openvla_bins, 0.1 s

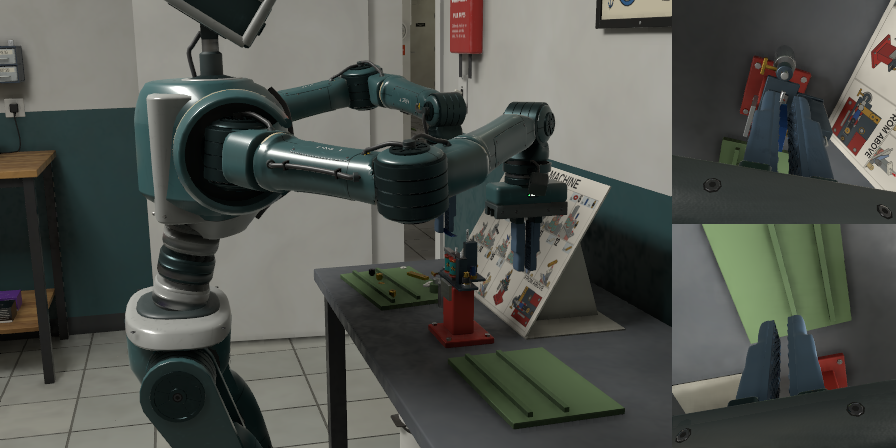R 284 57 1270, 2 98 20, -98 6 -19, 8. L 197 2 1535, 2 98 22, 96 -8 26, 9. Base. Camera 1379, -3 -98 -22

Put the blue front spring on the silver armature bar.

128 128 128 128 128 128 21 129 131 125 128 132 129 16 128 128 128
